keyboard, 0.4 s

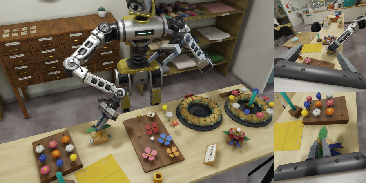R -198 878 815, -55 68 -49, -67 0 74, 13. L 100 584 977, -69 29 -66, -55 36 75, 110. Base. Camera 975, 0 62 78, 100 0 0

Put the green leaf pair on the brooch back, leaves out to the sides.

R> d1 f5 x4
